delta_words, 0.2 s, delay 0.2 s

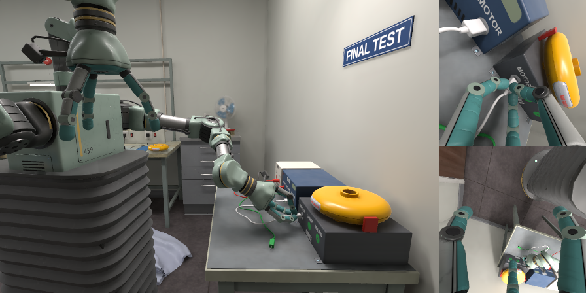R -198 35 400, 0 100 0, 19 0 98, 142, tips 0 -82 147, 71 41 147, -71 41 147. L 222 334 663, 85 52 -2, 52 -85 -1, 6, tips 0 2 144, 14 -7 144, -14 -7 145. Base. Camera 386, 0 18 98, 100 1 0

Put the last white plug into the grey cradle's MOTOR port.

R right 1 L right 7 up 5 away 2 tipaway 0 close 1t500496498i472509482m529510480
